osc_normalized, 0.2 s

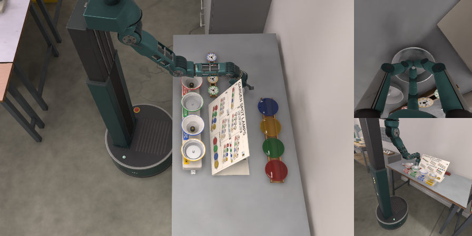R 607 118 17, 0 1 -100, -91 -41 -1, 7, tips 0 -10 152, 10 6 152, -11 7 152. Base. Camera 509 -1019 1741, -11 46 -88, 98 18 -3

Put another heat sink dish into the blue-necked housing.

[-0.010, 0.003, 0.069, -0.016, 0.005, -0.001, 1.00, 0.000, 0.010, -0.010, -0.014, -0.007, -0.011, 0.016, -0.008, -0.009, 0.000, 0.000, 0.000]
